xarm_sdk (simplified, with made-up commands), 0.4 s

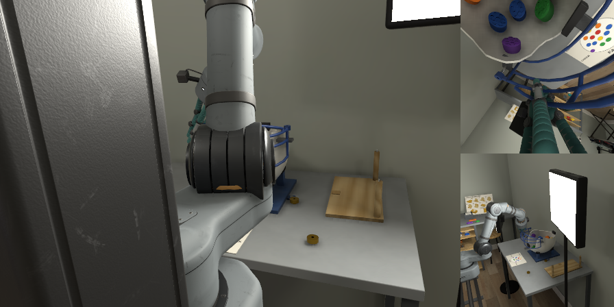R 601 243 219, 17 59 -79, -31 -73 -61, 14. Base. Camera -196 -208 437, 88 38 -29, 38 -92 -7
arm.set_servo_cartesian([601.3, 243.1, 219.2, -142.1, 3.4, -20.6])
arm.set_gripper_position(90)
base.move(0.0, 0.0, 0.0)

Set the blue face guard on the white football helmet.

arm.set_servo_cartesian([603.9, 241.8, 217.9, -142.5, 3.8, -19.6])
arm.set_gripper_position(3)
base.move(0.0, -0.1, 0.0)
